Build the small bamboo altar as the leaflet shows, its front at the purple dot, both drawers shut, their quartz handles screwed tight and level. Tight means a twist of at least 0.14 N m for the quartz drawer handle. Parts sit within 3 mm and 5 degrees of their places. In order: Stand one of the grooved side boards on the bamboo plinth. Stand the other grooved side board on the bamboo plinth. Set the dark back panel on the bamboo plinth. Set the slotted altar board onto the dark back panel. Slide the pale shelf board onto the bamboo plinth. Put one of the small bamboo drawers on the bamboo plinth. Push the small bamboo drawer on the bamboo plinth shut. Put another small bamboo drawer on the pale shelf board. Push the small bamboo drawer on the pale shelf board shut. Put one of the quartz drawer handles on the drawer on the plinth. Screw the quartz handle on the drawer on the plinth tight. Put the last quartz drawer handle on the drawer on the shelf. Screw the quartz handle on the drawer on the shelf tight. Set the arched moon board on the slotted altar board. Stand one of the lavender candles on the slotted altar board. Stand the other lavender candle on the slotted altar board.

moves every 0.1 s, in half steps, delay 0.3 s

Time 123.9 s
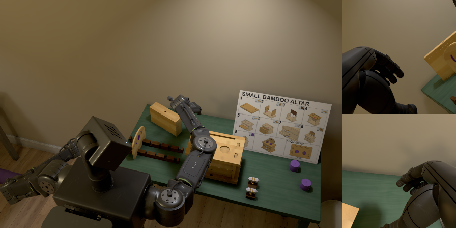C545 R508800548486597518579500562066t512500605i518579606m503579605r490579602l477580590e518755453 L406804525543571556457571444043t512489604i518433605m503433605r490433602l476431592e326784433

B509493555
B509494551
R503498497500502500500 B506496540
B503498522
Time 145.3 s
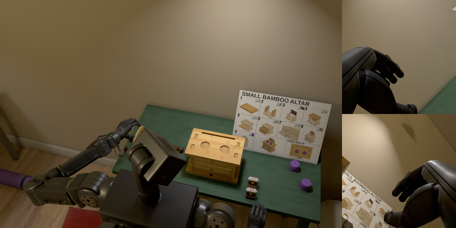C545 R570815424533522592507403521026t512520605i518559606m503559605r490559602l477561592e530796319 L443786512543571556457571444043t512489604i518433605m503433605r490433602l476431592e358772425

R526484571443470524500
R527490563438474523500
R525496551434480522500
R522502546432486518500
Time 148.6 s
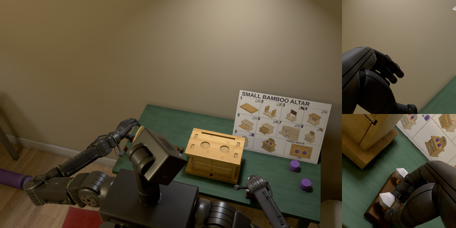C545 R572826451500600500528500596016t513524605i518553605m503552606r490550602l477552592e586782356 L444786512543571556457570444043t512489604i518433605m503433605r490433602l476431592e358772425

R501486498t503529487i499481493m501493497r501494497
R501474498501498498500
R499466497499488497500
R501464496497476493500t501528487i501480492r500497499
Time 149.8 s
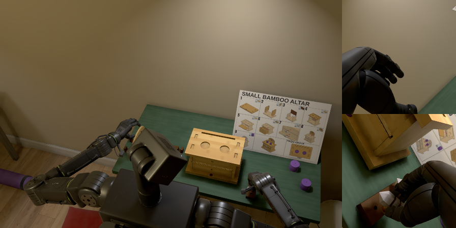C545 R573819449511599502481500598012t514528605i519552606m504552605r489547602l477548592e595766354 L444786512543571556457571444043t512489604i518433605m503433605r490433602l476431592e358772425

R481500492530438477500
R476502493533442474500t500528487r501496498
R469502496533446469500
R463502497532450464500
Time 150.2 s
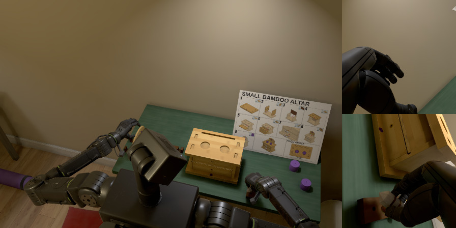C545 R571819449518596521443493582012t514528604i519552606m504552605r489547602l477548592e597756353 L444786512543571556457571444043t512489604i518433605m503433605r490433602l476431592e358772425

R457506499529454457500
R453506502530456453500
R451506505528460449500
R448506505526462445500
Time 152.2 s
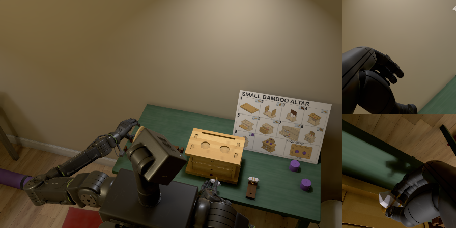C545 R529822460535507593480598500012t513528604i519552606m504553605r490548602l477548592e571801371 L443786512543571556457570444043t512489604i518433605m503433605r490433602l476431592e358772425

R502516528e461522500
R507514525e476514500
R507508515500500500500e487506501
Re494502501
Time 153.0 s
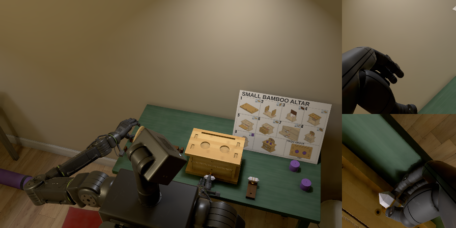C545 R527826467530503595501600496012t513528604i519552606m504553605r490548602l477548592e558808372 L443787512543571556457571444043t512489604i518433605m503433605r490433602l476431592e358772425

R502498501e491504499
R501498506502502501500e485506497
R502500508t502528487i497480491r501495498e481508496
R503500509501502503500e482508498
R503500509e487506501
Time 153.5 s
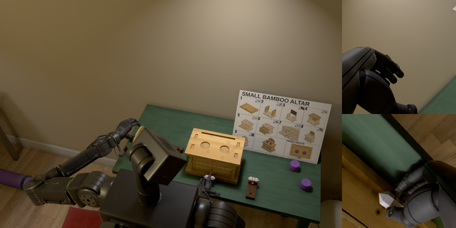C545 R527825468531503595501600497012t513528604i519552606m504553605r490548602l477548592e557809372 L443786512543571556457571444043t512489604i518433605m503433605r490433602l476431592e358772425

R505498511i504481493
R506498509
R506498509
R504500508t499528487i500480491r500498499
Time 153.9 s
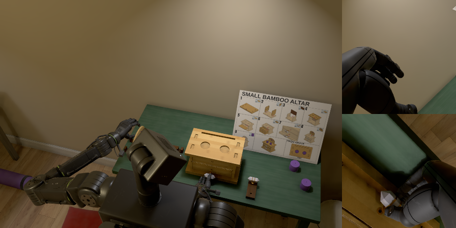C545 R527826470532503595500600497012t515528605i514552606m504551605r490546601l477548592e555810372 L443786512543571556457571444043t512489604i518433605m503433605r490433602l476431592e358772425

R503500507
hold
hold
hold
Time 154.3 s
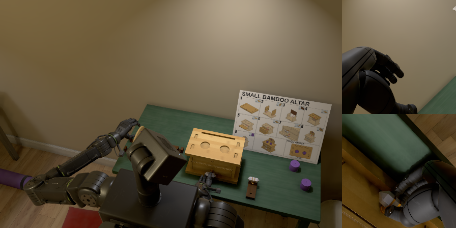C545 R528826472532503595500600497012t513527605i519551606m504552605r490548602l477548592e555810373 L443786512543571556457571444043t512489604i518433605m503433605r490433602l476431592e358772425

R503498499
R502498501
hold
R502498501
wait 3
R501500498
R501502498
R501504498
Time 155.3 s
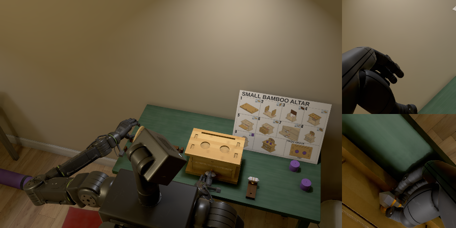C545 R528826472532503595500600497012t513527605i519552606m504552605r489548602l477548592e555810374 L443786512543571556457571444043t512489604i518433605m503433605r490433602l476431592e358772425

hold
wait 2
R501502498513500541500t502531485i497481492m500493496r501495498
R501502498525500580500
R499502497533498610500e535480427
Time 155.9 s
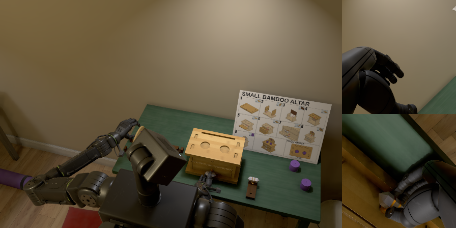C545 R528826472532503595500600497012t513526605i519551605m504552605r489548602l477548592e555810374 L443786512543571556457571444043t512489604i518433605m503433605r490433602l476431592e358772425

R499502497537498620500t503532485i503483494m500494498
R499500497538498621500
R499502497538498621500
R501502498538500618500i499482492
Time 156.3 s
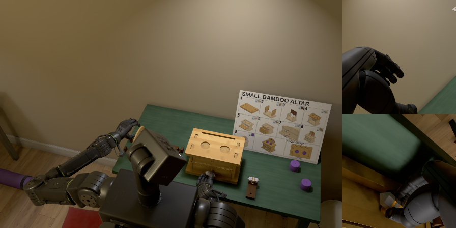C545 R528826472530503595455588512012t513526605i514550605m504551604r490547602l477548592e559807363 L444786512543571556457571444043t512489604i518433605m503433605r490433602l476431592e358772425

R502502497538502618500
R502502497539502619500
R501502498538504621500
R502502497537504620500e472520527
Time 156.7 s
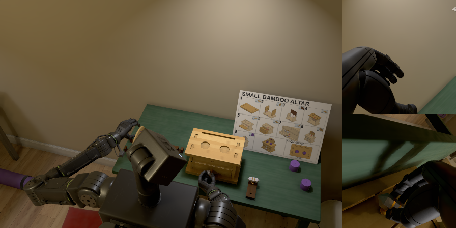C545 R528826472528502596409531526012t511526605i522549605m504552605r490549602l477548592e561805355 L444786512543571556457571444043t512489604i518433605m503433605r490433602l476431592e358772425

R501502498537504620500t508533485i493483492r501492497
R502502497537504620500
R501502498537502620500
R501500498537502620500t508532484i500482492m500492496
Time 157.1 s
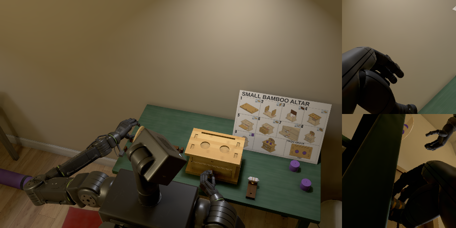C545 R528826472529501596419448526012t510526604i522549605m504553605r490550603l477548592e556808359 L443786512543571556457571444043t512489604i518433605m503433605r490433602l476431592e358772425

R501500498534502613500
R501502498523502579500t504531485m500493497
R499502497513500541500
Rt499529486i503478492r500498499
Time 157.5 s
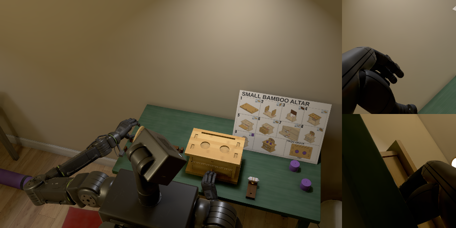C545 R528826472529502596476403509011t516528604i514553606m503551604r490546601l477548592e543814365 L443786512543571556457570444043t512489604i518433605m503433605r490433602l476431592e358772426

hold
hold
R499500497496502495500t498522491i503481493m501495498
R499500497495502489500t499508498i502494499m500498500r500499500
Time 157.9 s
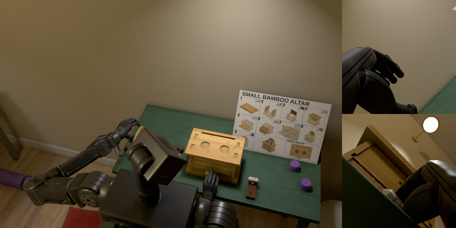C545 R528826472529501596493400503011t516529604i513554606m503551604r490545601l477548592e539814367 L443786512543571556457571444043t512489604i518433605m503433605r490433602l476431592e358772425

R498500496495500487500t500499500i500501500m500501500r500501500l500501500
R497500493494500484500t500499500m500501500r500502500l500502500
R496500485496500485500t500499499i499501499m500502499r500502500l500503500
R494500477495500487500t500498499i499501499m500502499r500502500l500503500
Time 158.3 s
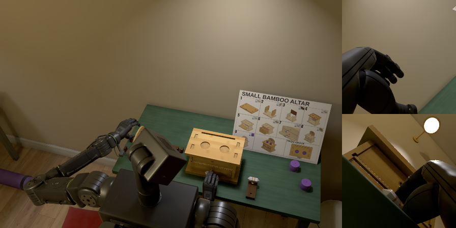C545 R528826472530502595488401505013t516527605i514555607m503552605r490546601l477548592e540814366 L443786512543571556457571444043t512489604i518433605m503433605r490433602l476431592e358772425

R492498473484504481500t500494500i500504499m500506500r500507500l500507500e514492461
R493498475470508470500t498493501i502505500m500506501r500509500l499510500
R494498481463508441500t497495501i502503500m501504501r500510501l500509500
R496500488461506408500i503500500
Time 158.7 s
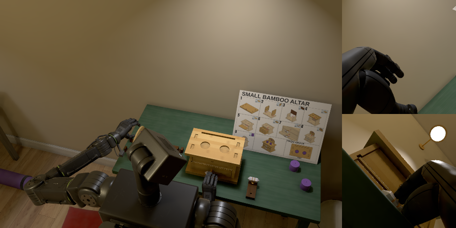C545 R527826470530503595480402509017t516526604i513557606m503554604r490548601l477551592e542813362 L443787512543571556457571444043t512489604i518433605m503433605r490433602l476431592e358772425

R499500494462502386500t498499500i503499500
R499500497460500378500i502499500
R499500497461498376500
R499500497461498376500
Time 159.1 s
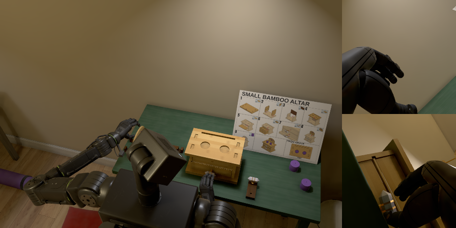C545 R526826467539509592438429533027t513520605i516560606m504559605r490559602l477561592e546811353 L443786512543571556457571444043t512489604i518433605m503433605r490433602l476431592e358772425

R502500497461500376500
R504500498461500376500
R504500498461500376500e439514494
R504500498460502378500
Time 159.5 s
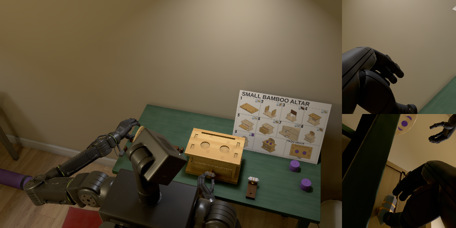C545 R526826467542501591410490541027t513520605i517560606m504559605r490559602l477561592e544809346 L443786512543571556457571444043t512489604i518433605m503433605r490433602l476431592e358772425

R504502498460502378500
R504500498460502378500e464514531
R504500498460502378500e486512541
R504498501461502384500e507512551
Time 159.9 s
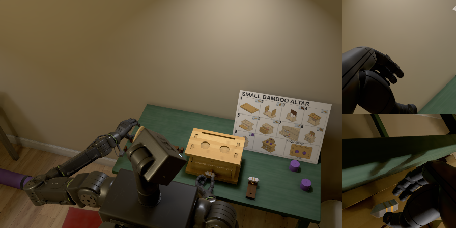C545 R526826467538491592432565535027t513520605i517560606m504559605r490559602l477561592e534812347 L443787512543571556457570444043t512489604i518433605m503433605r490433602l476431592e358772426

R506498509470502409500
R509500518480502440500
R512504525492502470500m500504501
R511504527t500504500i500496500m500499501r500497500l500498500
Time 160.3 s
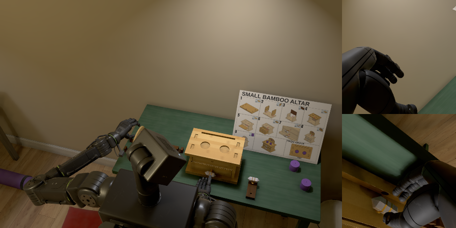C545 R526826467530488595496599514026t513520605i517560606m503556605r490559602l477561592e533814355 L443786512543571556457571444043t512489604i518433605m503433605r490433602l476431592e358772425

R507504522t500506500i500494500m500496501r500494500l500493500
R504504515i500494500l500490500
R502502508502500504500t500505500i500493500m500495500r500494500l500495500
R502500501503500507500t500507498i500496499m500498499r500493500l500494500
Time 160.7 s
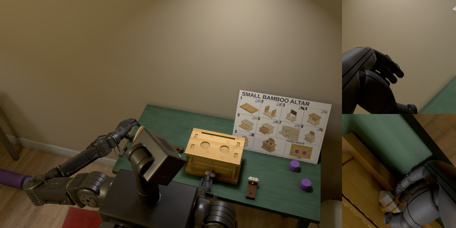C545 R528826471529488595515598508022t513521605i517558606m503555605r490558602l477560592e533815360 L443786512543571556457571444043t512489604i518433605m503433605r490433602l476431592e358772425

R501500498504500512500t501519494i500491497m500496498
R501500498509498523500t503529487i500485494m500494497
R500500500517498553500t503531485i499483493m500493496
R498500499527500584500t503532485i499482493m501491496r500499500l500499500
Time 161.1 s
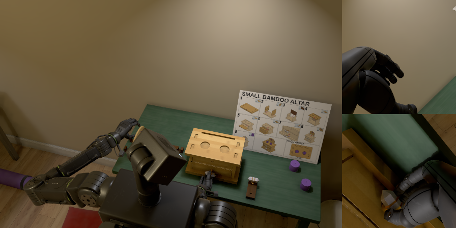C545 R528826473530488595513599509015t513524605i517554606m503551605r490549603l477551592e533815361 L443786512543571556457571444043t512489604i518433605m503433605r490433602l476431592e358772425

R498500499534500606500t504531485
R498500499536500614500r501495498
R498500499537498615500i499484494
R499500497537498615500
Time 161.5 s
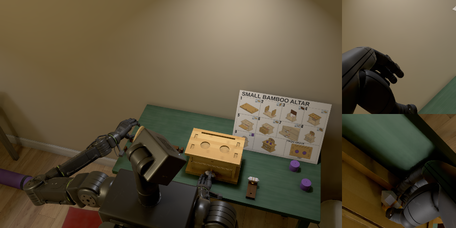C545 R528826473534488593478595520013t512526604i517552605m504551605r490548603l477549592e536814357 L443786512543571556457571444043t512489604i518433605m503433605r490433602l476431592e358772425

R499500497537500615500
R501500498536500617500
R501500498537500615500t505530486m500492497
R501500498537500615500e534494514
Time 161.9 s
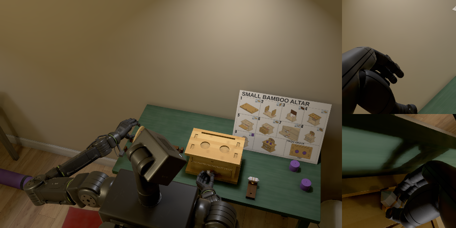C545 R528826473541494591419545539012t512526604i517552605m504551605r490546602l477548592e542812352 L444786512543571556457571444043t512489604i518433605m503433605r490433602l476431592e358772425

R502500497537500615500t505529487i500485494r500497499
R504502498537500615500t505528488
R504502498537500615500
R504502498537500615500t504526489i500485495
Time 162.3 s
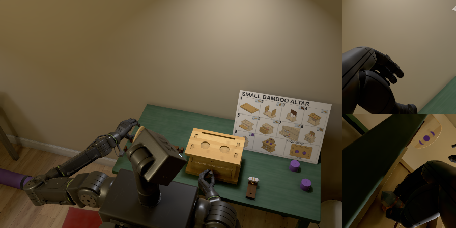C545 R528826473541503591413473541013t512526604i517552605m504551605r490546602l477548592e548811354 L443786512543571556457571444043t512489604i518433605m503433605r490433602l476431592e358772425

R504504498537500615500
R504504498537500615500
R504504498537500615500
R503504499535500609500t504524490
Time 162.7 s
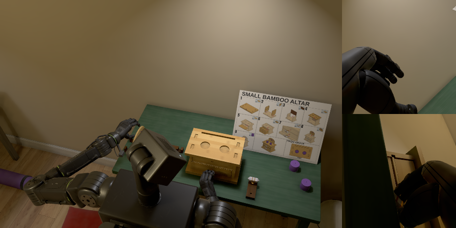C545 R528826473536510593454415527013t513527604i518554606m504552605r489547603l477548592e545813360 L443786512543571556457571444043t512489604i518433605m503433605r490433602l476431592e358772425

R501504498523500576500t503523490i499483494
R501504498512500540500
hold
hold
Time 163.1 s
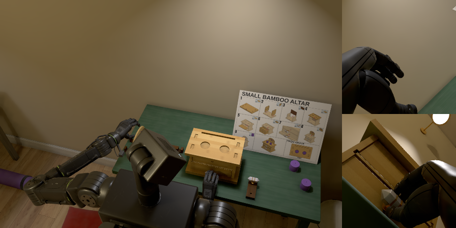C545 R528826473529511595510401509013t514528604i518554606m504552605r490547602l477548592e535815364 L443786512543571556457571444043t512489604i518433605m503433605r490433602l476431592e358772426

hold
R501500498500500500500
hold
hold
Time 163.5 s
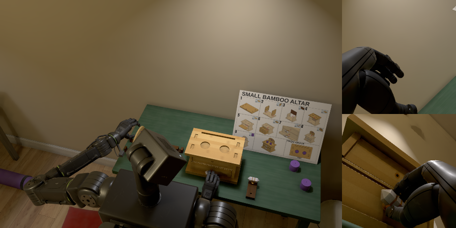C545 R528826473528511595520402506013t514527604i519554606m504552605r490546602l477548592e534815365 L443786512543571556457571444043t512489604i518433605m503433605r490433602l476431592e358772426

hold
R501500498
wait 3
Ri498484494
R501502498498500496500t501511497i499492498m500496499r500499499
R501504498495500489500t500499500i501500500m500500501r500501500
R499504497493500485500i501501500m500501500l500501500
R499504494493500485500t500498500i500501500m500502500r500502500l500502500
R495502487495500487500t500498500i500501500m500502499r500503500l500503500
R491500477495500487500t500496500i500501499m500502499r500504500l500504500
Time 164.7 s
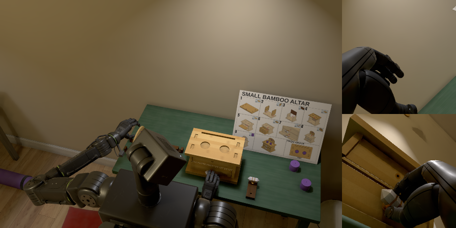C545 R528826473529511595514401507016t514526604i519557606m504553606r490547602l477549592e535815364 L443786512543571556457571444043t512489604i518433605m503433605r490433602l476431592e358772425

R489500470493500478500t499494500i499503499m500506499r500511500l499511500
R492498470489500463500i499502498r500509500l500510500
R494500477479500432500i498501499m500502500r500507500
R497500486469500404500i499499500
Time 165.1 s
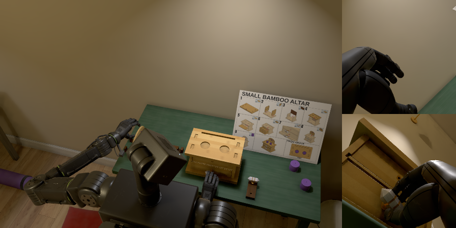C545 R527826470530512595505401511023t514522604i519560606m504557605r489552602l477554592e536815361 L443787512543571556457571444043t512489604i518433605m503433605r490433602l476431592e358772425

R497500493464500386500m499499500
R499500497463498377500i500498500
R499500497461498376500
R501500498461500376500
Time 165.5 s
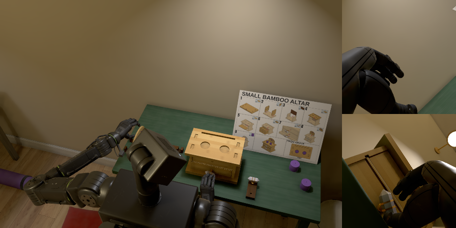C545 R526826467538510592449420530028t513519604i517560605m503559605r489559602l477561592e542812354 L443787512543571556457571444043t512489604i518433605m503433605r490433602l476431592e358772425

R501500498461500376500
R501500498461500376500
R502500497461500376500
R504500498460500378500e453510494
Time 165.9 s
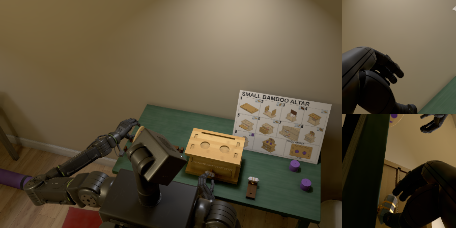C545 R526826467542501591410486542027t513519604i518559605m503559605r489559602l477561592e545810348 L443786512543571556457571444043t512489604i518433605m503433605r490433602l476431592e358772425

R504500498460502378500
R504500498458502377500
R504500498458502377500
R504500501461502384500
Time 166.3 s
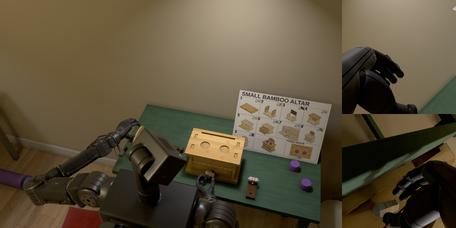C545 R526826467539492592424553537027t513519604i518559605m503559605r489559602l477561592e538811346 L443786512543571556457571444043t512489604i518433605m503433605r490433602l476431592e358772425

R507498507470502409500e497512544
R508498517482502442500
R510498524490502472500
R511502527t500503500i500498500m501498500r500497500l500499500
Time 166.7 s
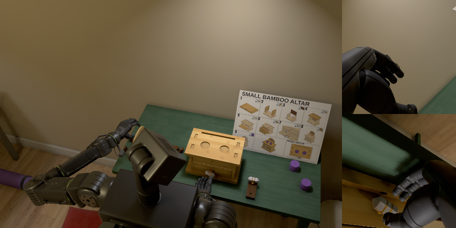C545 R526826468533488594480596519027t513519604i518559605m503559605r489559602l477561592e532813352 L443786512543571556457571444043t512489604i518433605m503433605r490433602l476431592e358772426

R510502521t500508500i500492500m501495500r500495500l500493500
R505502513501500503500t499510500i500490500r500495500l500490500
R503500507502500504500t499504500i500495500m500495500r500494500l500495499
R502498501504500505500t500498500i500501500m500495500r500494500l500495499
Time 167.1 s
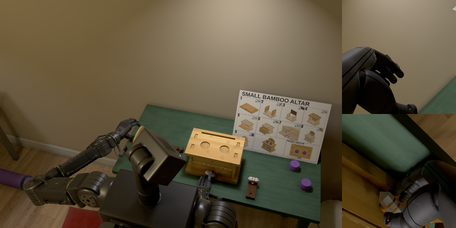C545 R528826472532488594492599515018t513523605i518555605m504554605r489556602l477557592e534815358 L443787512543571556457571444043t512489604i518433605m503433605r490433602l476431592e358772425

R500498500505500511500t500508498i500496499m500499500r500493500l500496500
R500498500507498525500t502521493i500489496m500498498
R500500500518498556500t503531487i499483494m500495497
R498500499529500588500t503532485i499482493m500493496
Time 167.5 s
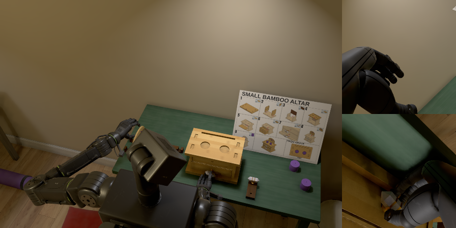C545 R528826473532488594489598517016t513523605i518554606m504551605r489550602l477551592e534815358 L443786512543571556457571444043t512489604i518433605m503433605r490433602l476431592e358772426

R498500499535500609500m500492497r501495498l500499500
R498500499538500618500t505531485
R501500498539498619500
R501498498538498621500
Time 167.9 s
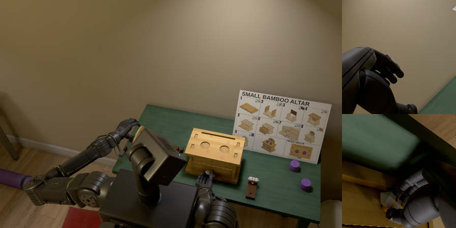C545 R528826473538491592441574532013t512526604i518551605m503551604r490547603l477549592e538813355 L443786512543571556457571444043t512489604i518433605m503433605r490433602l476431592e358772426

R501500498538500621500
R501500498538500621500
R504500498538500621500t505529487i498484494m500493497e531496522
R504502498539500619500
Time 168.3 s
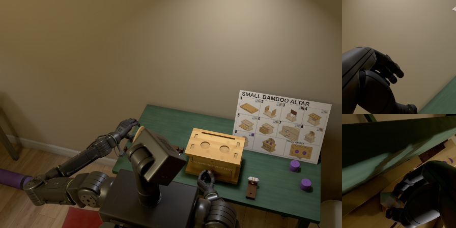C545 R528826473542499591409507542012t512526604i518551605m503551605r490547602l477548592e545811352 L443786512543571556457571444043t512489604i518433605m503433605r490433602l476431592e358772425

R504502498538500618500t505528487i499485494r500496498
R504502498538500618500t504527488m501493497
R504502498538500621500t504526489
R504504498538500621500
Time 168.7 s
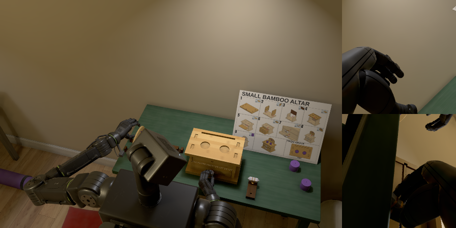C545 R528826473540507591426443536012t513527604i517553606m503551605r489547602l477548592e548811356 L443786512543571556457571444043t512489604i518433605m503433605r490433602l476431592e358772426

R504504498538500621500i499482493e445516538
R504504498537500613500
R503504499524500577500
R501504498512502540500t503526488i499481492m500491496
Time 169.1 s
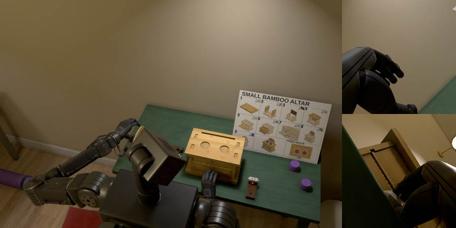C545 R528826473532512594486402517013t514528604i518553606m504552605r489547602l477548592e540814362 L443786512543571556457571444043t512489604i518433605m503433605r490433602l476431592e358772426

hold
hold
R501504498499500502500t502528487i499480492
Ri499479492
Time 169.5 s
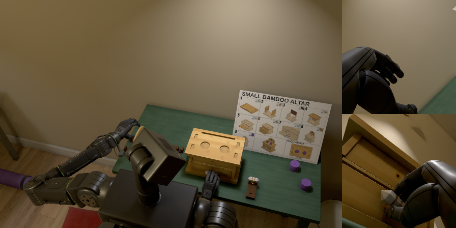C545 R528826473528511595520402506012t514528604i518554606m503552605r489547602l477548592e535815365 L443786512543571556457571444043t512489604i518433605m503433605r490433602l476431592e358772425

hold
R501500498500500500500m501490496
Ri497478491
hold
hold
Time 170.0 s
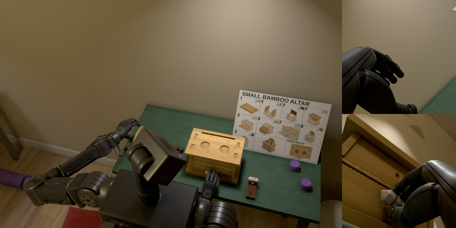C545 R528826473528511595520402505012t514528604i519554606m503552605r489546602l477548592e535815365 L443786512543571556457571444043t512489604i518433605m503433605r490433602l476431592e358772425

hold
R501500498500500500500
hold
Rt500528486m500492496
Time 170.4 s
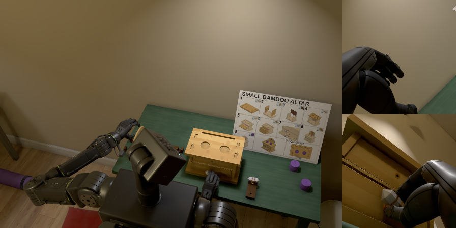C545 R528826473528511595520402505012t514528604i514553605m504551605r489545601l477548592e535815365 L443786512543571556457571444043t512489604i518433605m503433605r490433602l476431592e358772425

hold
Rt500522491i503483494m500494498r500499500
R502502497498500496500t500508498i501494499m501498500
R502504497495500489500t500499500i499500500m501500500r500501500l500501500
R499504497493500485500t500499500i499501500m500501500r500501500l500502500
R499502494494500484500t500498499i499501499m500501499r500502500l500503500
R497500486495500487500t500497500i499501499m500502499r500503500l500503500
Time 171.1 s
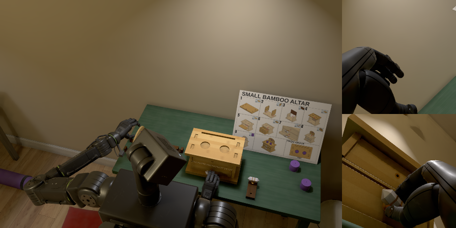C545 R528826473529511595517402506014t515527604i514555606m504553605r489546602l477549592e535815365 L443786512543571556457571444043t512489604i518433605m503433605r490433602l476431592e358772425

R494500477495500487500t499493500i499503499m500505499r500508500l500507500
R492500470493500478500i501504499m500505500r500511500l500508500
R490500469489500463500t498496501i503502500m500503501l500508500
R493498478479500432500t499498500i503500500r500506500
